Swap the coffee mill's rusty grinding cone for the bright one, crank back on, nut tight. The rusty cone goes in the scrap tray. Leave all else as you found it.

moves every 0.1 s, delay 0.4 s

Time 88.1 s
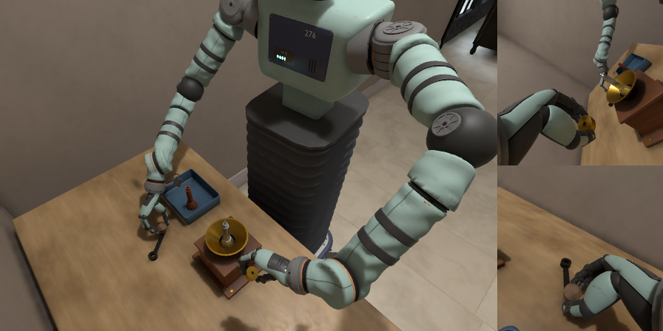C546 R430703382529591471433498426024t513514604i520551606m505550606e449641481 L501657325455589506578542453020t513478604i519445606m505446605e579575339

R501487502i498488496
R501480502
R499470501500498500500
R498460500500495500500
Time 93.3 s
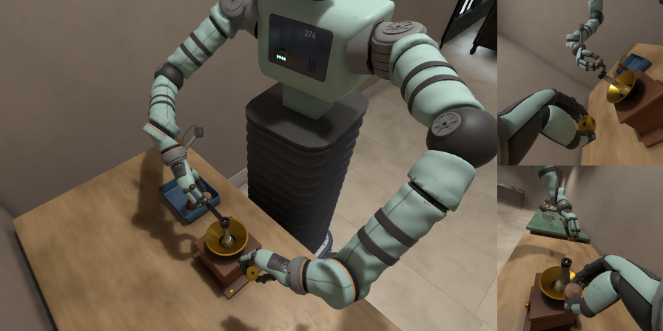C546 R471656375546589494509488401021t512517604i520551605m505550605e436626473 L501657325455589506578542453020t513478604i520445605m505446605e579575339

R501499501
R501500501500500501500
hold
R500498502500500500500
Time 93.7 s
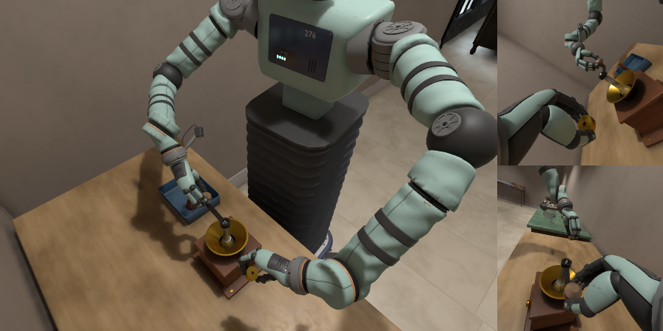C546 R471656374545589496510491401020t512517604i520551606m505550605e435624471 L501657325455589506578542453020t513478604i520445605m505446605e579575339

hold
R501499501
R500500501501499500500
R500500500501498500500
R500501500
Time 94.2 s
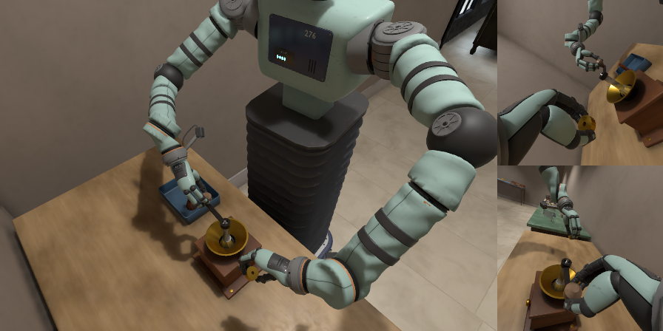C546 R471656374544590496510491401020t512517604i520551606m505550605e436625471 L501657325455589506578542453020t513478604i520445605m505446605e579575339

R500501501500499501500
R500501501
Rt502517496i499492497m500493497
Rt501506499i500497499m500498499
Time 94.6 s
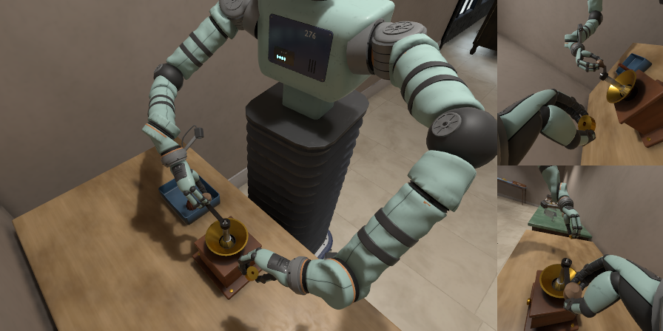C546 R471657374544590498511492401020t512517604i520551606m505550605e436625470 L501657325455589506578542453020t513478604i520445605m505446605e579575339

R501499502t500499500i500501500m500501500
Rt499499500i500502500m500501500
R500499501t499499500i499502500m500502500 L500498502
Rt500498500i500503500m500503500 L498495506
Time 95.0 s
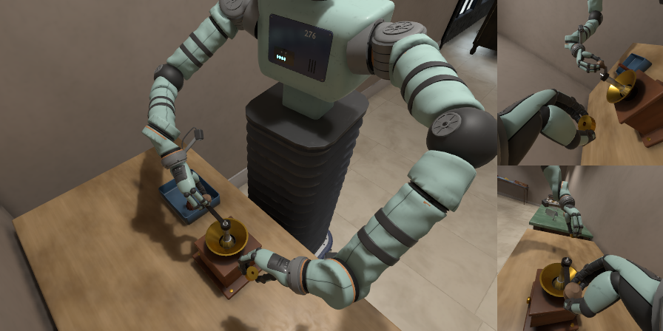C546 R470658374544590498512492401021t512517604i520551606m505550605e436625470 L501657325455589506578542453020t513478604i520445605m505446605e579575339

R500498501t500498500i500503500m500503500 L495490511500499500500
R500496502t500493500i500511500m500512500 L492486518501496498500
R499493502t500491500i500514500m500515500 L489484524502491496500t502480493i498512496m500507497
R497488502t500495500 L488487525503482494500
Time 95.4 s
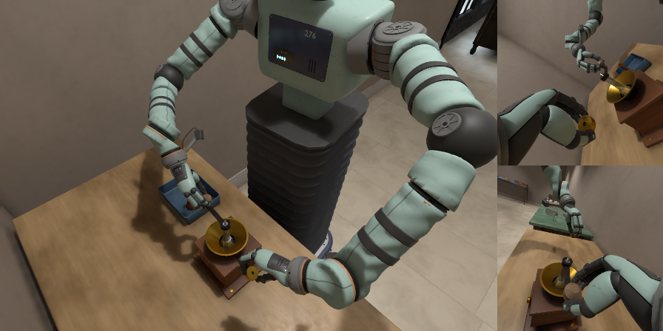C546 R470658374544590498512492401025t512515605i520553606m505552606e436625470 L501657325455589506578542453020t513478604i520445605m505446605e579575339

R496484503t501500500 L488491524504475491500
R495483506 L489495523506475489500
R494483510 L491497522506476489500e528547501
R491483516500501500500 L492497520505474488500e519555503
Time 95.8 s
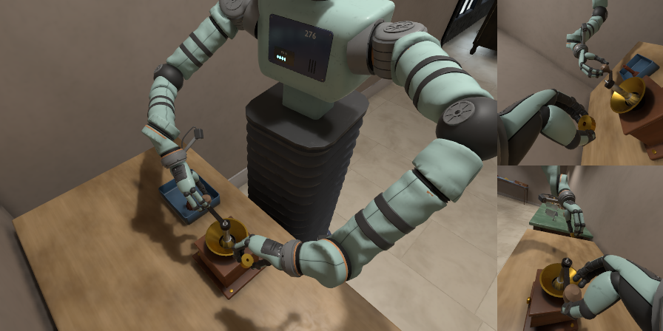C546 R470657374544590498512492401040t512509605i520562606m505561606e436625470 L498653331457590504582541460020t513478604i520445605m506446605e581570339

R488484523499502500500t500501500 L492494517505471488500e499538502
R484489530496506501500 L489494519505469489500e478522500
R482495533493510502500 L487495522504469489500
R481499533489514502500 L487495521503474490500
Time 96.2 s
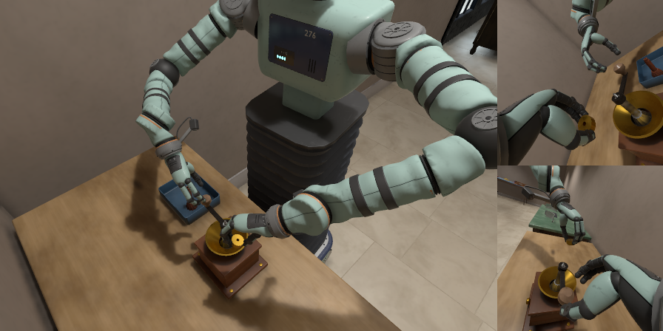C546 R468650376544590498512492401047t513509605i520568606m505568606e433621472 L493651342472596498596528496020t513478604i521445605m506446605e591579339

R482506533487519503500 L489500519503480492500
R485508530486519503500e524526553 L492504516502487495500
R488508525487517503500e530528546 L494507513500494497500
R492506519490514503500 L496507509500498499500
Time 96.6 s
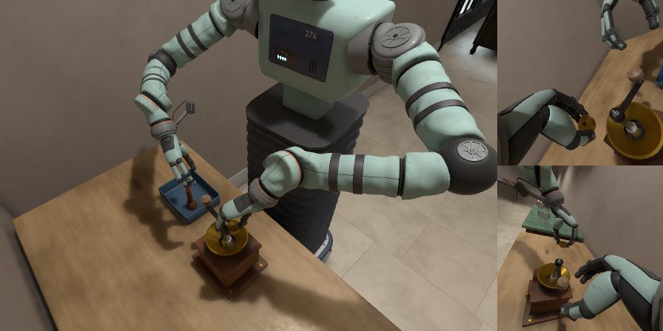C546 R461646387541591489503486401046t513510605i520569606m505568606e429620487 L490649350491600498591509541020t513478604i521445605m506446605e585591340

R495504512493510502500 L498505506
R497502506496505501500 L500502503
R499501502499502501500
hold
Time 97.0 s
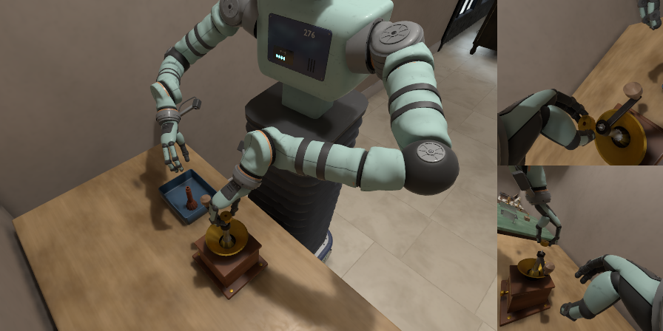C546 R453649399530587461478467408046t513510605i520569606m505568606e438630510 L486651357500600500581500559020t513478604i521445605m506446605e573594341

hold
hold
Lt503480494i497513496m499508497
hold
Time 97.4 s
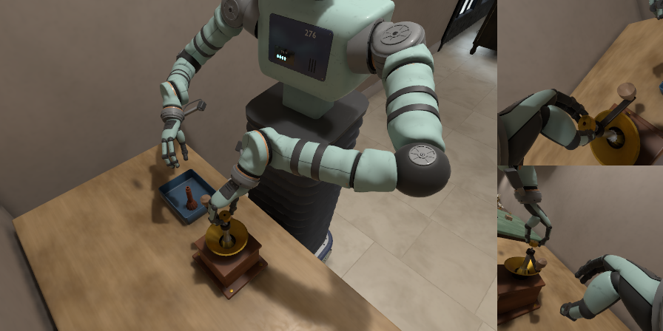C546 R451650403524585453470460413046t513510605i520569606m505568606e444635516 L485653358500600501580500560020t513478604i521445605m506446605e571595341

R502498500 L502499500
R502498500
hold
hold
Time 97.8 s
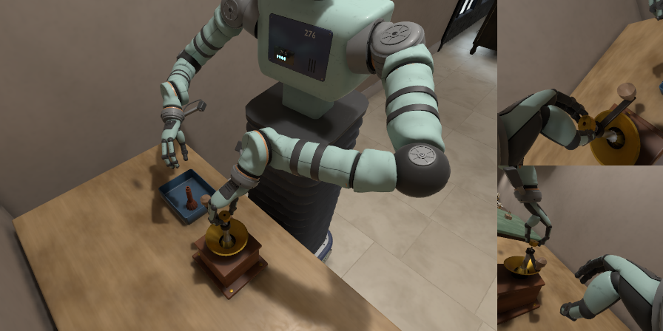C546 R451650403524585453470460413046t513510605i520569606m505568606e444635516 L485653359500600501580500559020t513478604i520445605m505446605e571595341

L501499500
L501501500
L501502500
L501503500
L501503501
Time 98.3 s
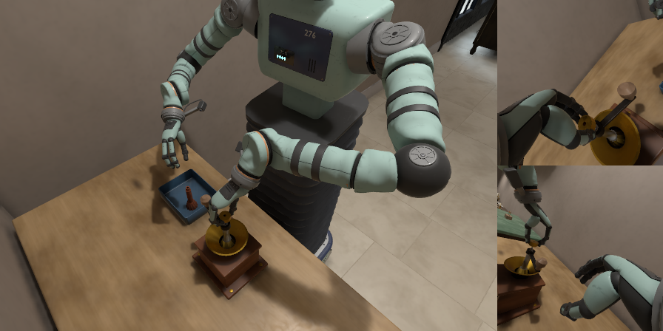C546 R451650402524585453470460413046t513510605i520569606m505568606e444635516 L485653358500600501580500559020t514478604i520445605m505447605e571595341

L501502501
L501501501
Lt500480494
hold
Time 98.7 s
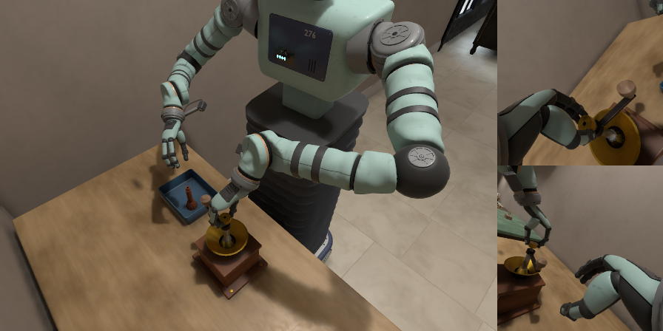C546 R451650402524585453470460413046t513510605i520569606m505568606e444635516 L485655358500600501580500559020t514478604i520445605m505447605e571596342

hold
L501499500
L501500500499500500500
L501501501
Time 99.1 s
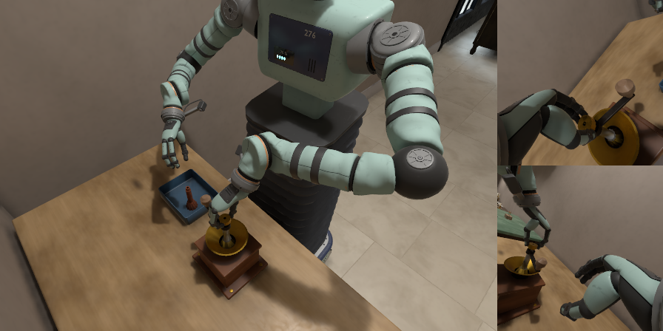C546 R451650402524585453470460413046t513510605i520569606m505568606e444635516 L485656358500600501580500559020t514478604i520445605m505447605e571597342

L501501501
hold
L502500500500504500500
L502500500500523500500
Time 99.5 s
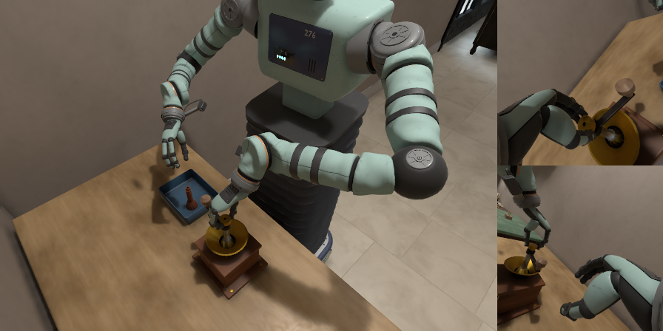C546 R451650402524585453470460413046t513510605i520569606m505568606e444635516 L485656358500600500580500559020t513478604i519445605m505447605e571597342

L502500501500542499500
L502501501500548499500e509475494
L502501501501546500500
L502500500501543500500
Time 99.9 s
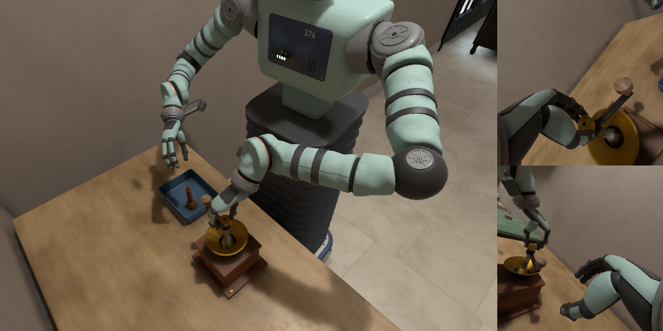C546 R451650403524585453470460413046t513510605i520569606m505568606e444635516 L485657358500600500585500553020t513478604i520445605m505446605e571597342

L501500499500542500500
L501500499500542500500
L502500500500546500500
L501500500501552501500
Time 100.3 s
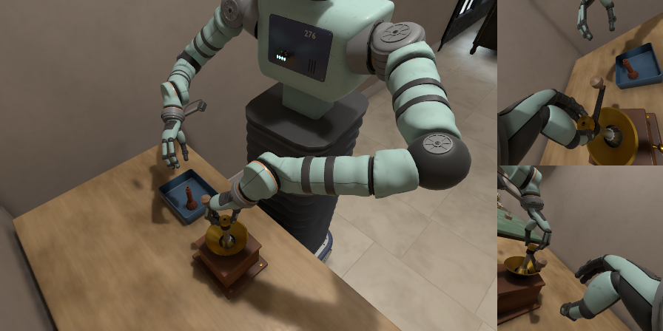C546 R451650402524585453470460413046t513510605i520569606m505568606e444635516 L485657358501600500599499488020t512477604i520445605m504446605e575588340

L501500500501555500500
L501500501500555500500
L501500501500554500500
L501500501500552500500t500484496i499511497m500507498
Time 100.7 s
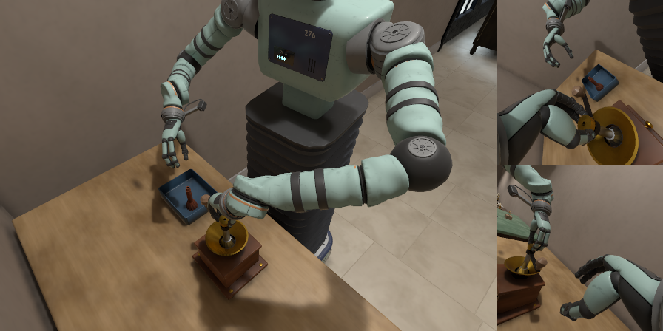C546 R451650403524585453470460413046t513510605i520569606m505568606e444635516 L485657358501600499570499428020t513477604i520444605m505446605e570591341

L502500501500535500500t500494499i499504499m500503499
L502500500499512499500t500501500i500499500m500499500
L502500500499483499500i500498500m500498500
L502500500500459500500t500501500i500498500m500498500
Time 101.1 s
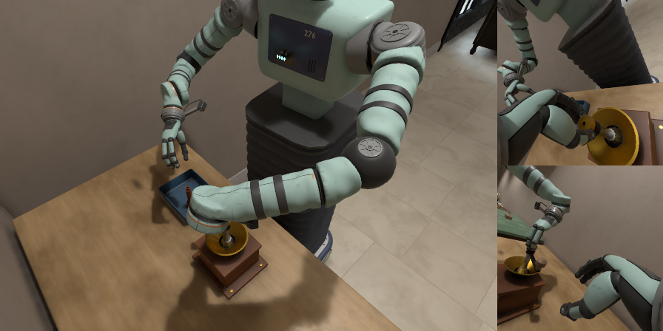C546 R451650402524585453470460413046t513510605i520569606m505568606e444635516 L485657358499600500495500400020t513477604i520444605m505446605e552597347

L502499499500448501500t500502500i500498500m500497500
L503499499500445501500t500503500i500496500m500496500
R502498501 L503498500500444501500
L502498501500445501500
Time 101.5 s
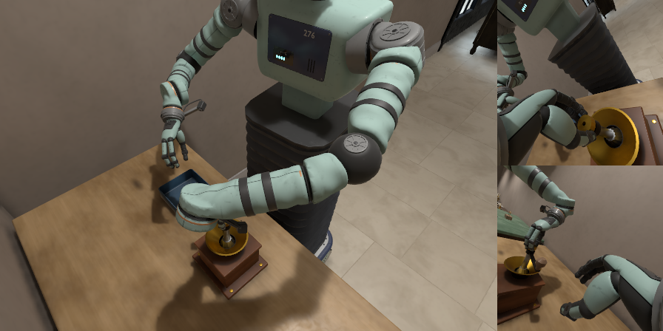C546 R451650403524585453470460413046t513510605i520569606m505568606e444635516 L484657359500600499495499400024t513480605i520443606m504445605e547597350

L500498501500448501500
L500498501501452501500
L501499503501454501500m500499500e512499499
L501499503501454501500i500501500e510519503
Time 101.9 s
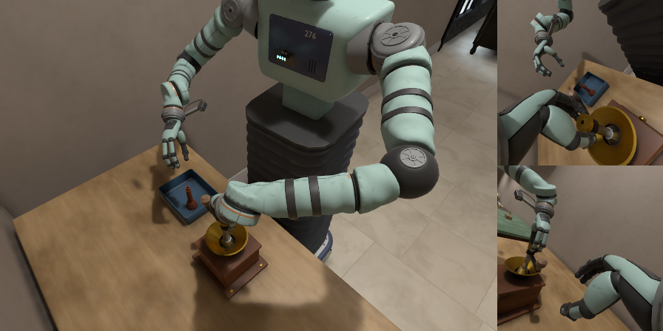C546 R452650402524585453470460413046t513510605i520569606m505568606e444635516 L485658358501600498570498429030t513482605i520439606m504441605e567597342

L501498500500452501500m501499500
L501498500499448501500t500499500
L500498500499445501500t500498500i500501500m501501500
L500498500499444501500t500492499i500504499m500504499
